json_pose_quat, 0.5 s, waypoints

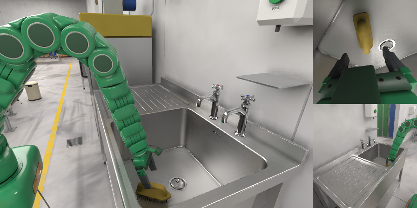R 605 -101 131, 26 -18 -95, 57 82 0, 94. Camera 406 -640 704, 36 85 -37, 92 -39 0
{"arm": {"position": [0.605, -0.101, 0.131], "rotation": [0.155, 0.292, 0.942, -0.049], "gripper": 0.094}}

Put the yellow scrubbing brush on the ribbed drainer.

{"arm": {"position": [0.609, -0.101, 0.109], "rotation": [0.159, 0.292, 0.942, -0.049]}}
